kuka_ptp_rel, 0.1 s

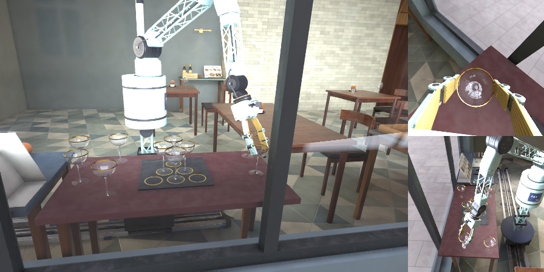R joints 52 60 109 0 -16 0, 571 -697 902, 29 -37 -88, -79 -61 0, 97. Torso joints 333. Base. Camera 90 -1791 1340, 17 93 -31, 98 -17 3

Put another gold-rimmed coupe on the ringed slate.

PTP_REL {A1 0.00, A2 -0.24, A3 0.11, A4 -0.02, A5 0.10, A6 0.02}
GRIP(87.4)
